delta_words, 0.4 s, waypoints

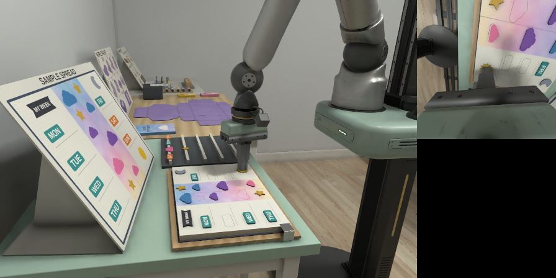R 91 320 713, 0 100 0, -91 0 -41, 0. Base. Camera 356, 0 33 94, 100 -1 0

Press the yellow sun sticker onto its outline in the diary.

R left 2 up 9 away 1 tipaway 0 open 25
